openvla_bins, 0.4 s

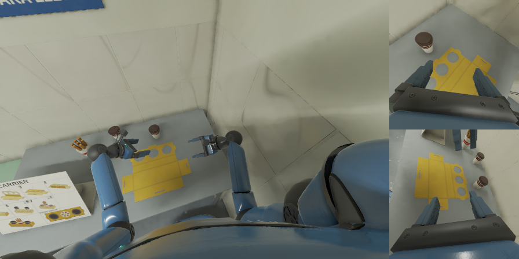R -7 100 763, -80 26 54, -26 -96 9, 70. L -287 95 793, 47 0 88, 74 54 -40, 94. Base. Camera 1761, 0 -59 -81

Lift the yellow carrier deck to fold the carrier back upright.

128 145 152 128 128 128 190 128 145 152 128 128 128 255 128 128 128
